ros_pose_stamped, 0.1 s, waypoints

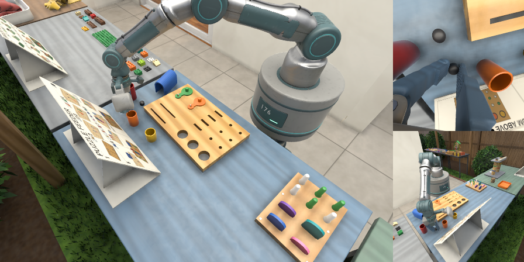R 624 -413 21, 8 11 -99, 50 86 14, 21. Base. Camera 853 294 729, -41 -47 -78, -76 65 1
pose: {position: {x: 0.6241, y: -0.4132, z: 0.0209}, orientation: {x: 0.260, y: 0.963, z: 0.064, w: 0.026}}
gripper: {position: 0.0205}
base: {forward: 0.0000, left: 0.0000, turn_left: 0.000}

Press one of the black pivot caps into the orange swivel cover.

pose: {position: {x: 0.6024, y: -0.3939, z: 0.0425}, orientation: {x: 0.260, y: 0.963, z: 0.064, w: 0.023}}
gripper: {position: 0.0122}
base: {forward: -0.0001, left: 0.0009, turn_left: 0.000}
